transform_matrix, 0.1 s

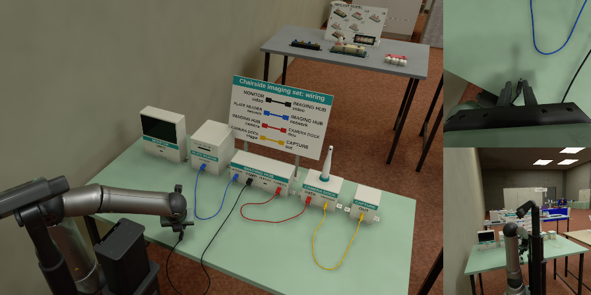R -93 -302 60, 21 -36 -91, -86 -51 0, 22. Base. Camera -628 433 1071, 36 -72 -59, -90 -44 0
matrix: 0.460 -0.862 0.214 -0.093 -0.782 -0.507 -0.362 -0.302 0.420 -0.001 -0.907 0.060; gripper: 0.022
base: 0.000 0.000 0.000

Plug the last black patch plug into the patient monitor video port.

matrix: 0.461 -0.861 0.214 -0.092 -0.782 -0.508 -0.362 -0.302 0.420 0.000 -0.907 0.061
